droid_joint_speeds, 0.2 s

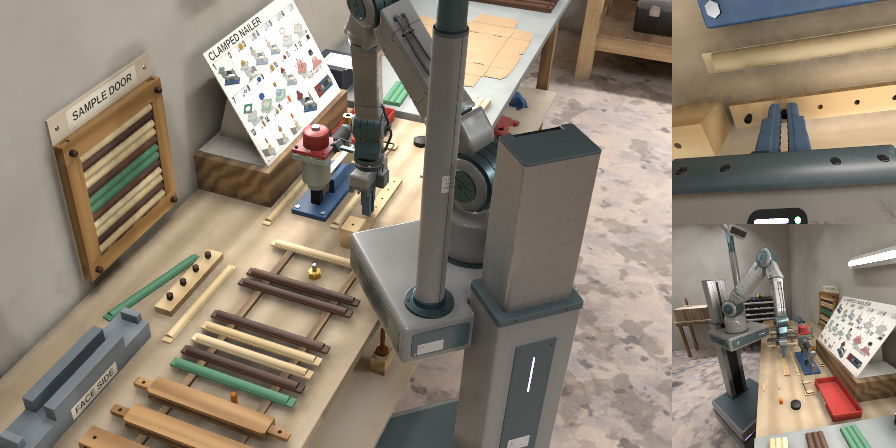R joints -28 40 -15 132 48 13 -76, 408 92 30, 0 0 -100, 71 -71 0, 6. Torso joints 533. Base. Camera -1114 654 1179, 77 -24 -59, -31 -95 -1

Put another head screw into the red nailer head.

[0.00, 0.00, 0.00, 0.00, 0.00, 0.00, 0.00, 1.00, 0.000, 0.000, 0.000, 0.00]
